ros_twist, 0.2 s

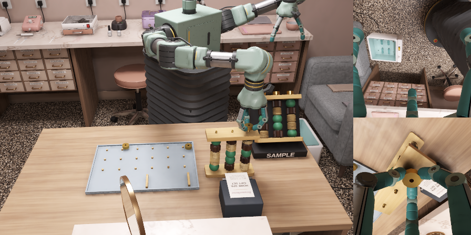R 617 -235 208, 0 0 -100, 86 -51 0, 21, tips 0 -19 145, 16 9 145, -16 9 145. L 351 286 339, 0 0 -100, 0 -100 0, 142, tips 0 82 147, 71 -41 147, -71 -41 147. Base. Camera 1208 -1007 859, -66 52 -54, 62 78 -2

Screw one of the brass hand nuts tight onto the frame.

right_twist: {linear: {x: -0.003, y: 0.002, z: -0.014}, angular: {x: 0.00, y: 0.00, z: 0.00}}
right_gripper: {position: 0.006}
right_thumb: {thumb_x: 0.000, thumb_y: 0.000, thumb_z: 0.000}
right_index: {index_x: 0.000, index_y: 0.000, index_z: 0.000}
right_middle: {middle_x: 0.000, middle_y: 0.000, middle_z: 0.000}
left_twist: {linear: {x: 0.000, y: 0.000, z: 0.000}, angular: {x: 0.00, y: 0.00, z: 0.00}}
left_gripper: {position: 0.142}
left_thumb: {thumb_x: 0.000, thumb_y: 0.000, thumb_z: 0.000}
left_index: {index_x: 0.000, index_y: 0.000, index_z: 0.000}
left_middle: {middle_x: 0.000, middle_y: 0.000, middle_z: 0.000}
cmd_vel: {linear: {x: 0.000, y: 0.000}, angular: {z: 0.00}}
